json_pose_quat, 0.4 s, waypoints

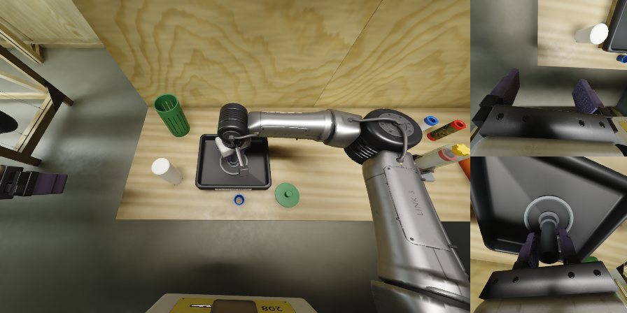R 451 14 129, 0 0 -100, -48 88 0, 36. L 291 407 317, 23 -4 -97, -9 -100 2, 94. Base. Head 2 66. Camera 219 2 622, 41 1 -91, 3 -100 0
{"right": {"position": [0.451, 0.014, 0.129], "rotation": [0.001, 0.245, -0.969, -0.001], "gripper": 0.036}, "left": {"position": [0.291, 0.407, 0.317], "rotation": [0.014, 0.992, -0.043, 0.117], "gripper": 0.094}, "base": [0.000, 0.000, 0.000], "head": [0.027, 1.151]}

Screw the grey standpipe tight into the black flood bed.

{"right": {"position": [0.451, 0.013, 0.129], "rotation": [0.001, 0.502, -0.865, -0.001], "gripper": 0.023}}
